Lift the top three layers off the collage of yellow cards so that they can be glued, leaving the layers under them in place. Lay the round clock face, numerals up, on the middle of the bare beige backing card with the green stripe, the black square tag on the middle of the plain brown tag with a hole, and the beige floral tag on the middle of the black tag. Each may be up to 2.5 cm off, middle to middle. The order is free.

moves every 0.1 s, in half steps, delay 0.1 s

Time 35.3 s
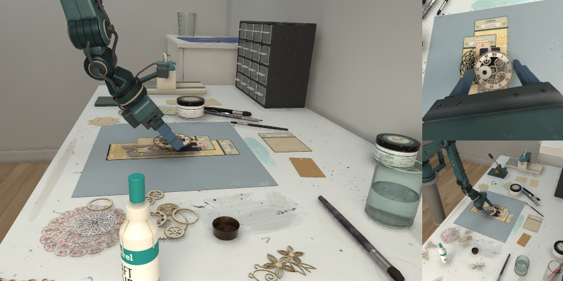C521 R482567426558577528539504408086

R510494503500500500496
R524490508498502499509
R547490517500504497500
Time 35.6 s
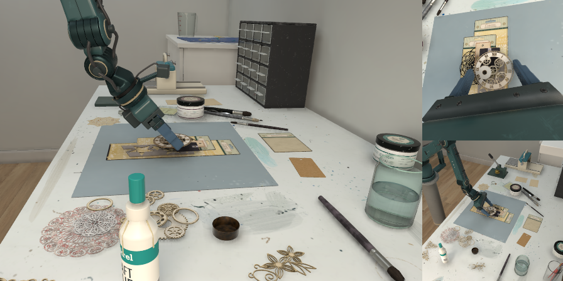C521 R483567426558577528539504408086

R568492525500506497500
R582494530500506497500
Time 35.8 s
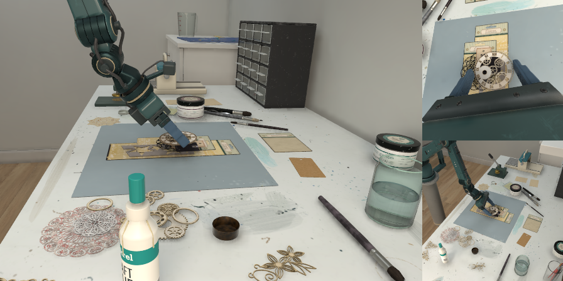C521 R487565427559576527538504408086

R589496530500506497500
R593498532500506497500
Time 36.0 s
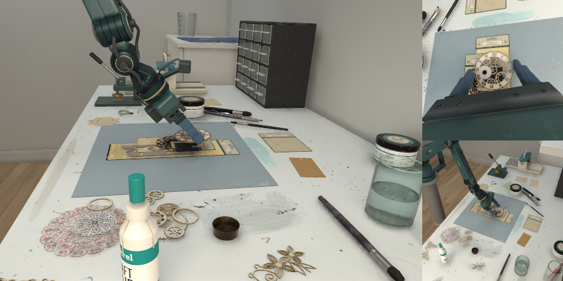C521 R496565431560576526536503407086

R593500532500506497500
R593502532500506497500
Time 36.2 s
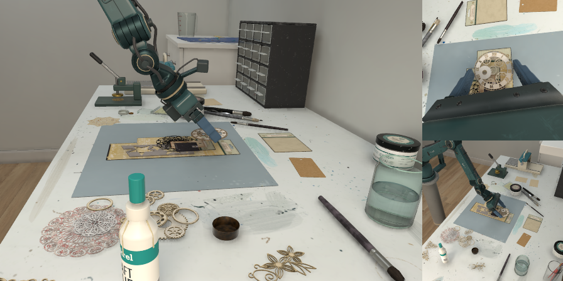C521 R506565434561575524534503406086

R593504532500506497500
R593504532498508496500
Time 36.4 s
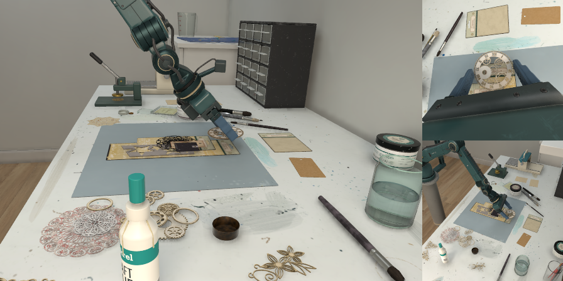C521 R516565438562575523532502405086

R593506532498508496500
R587510530500506497500
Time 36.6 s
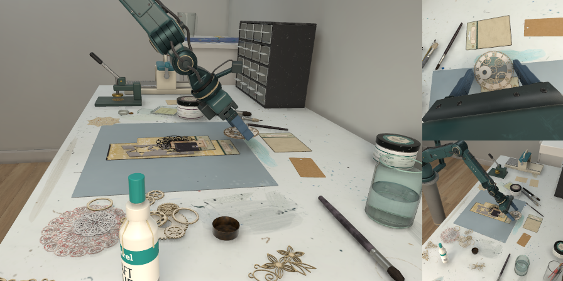C521 R526565441564574521529502404086

R581512529500504497500
R571514524500504497500
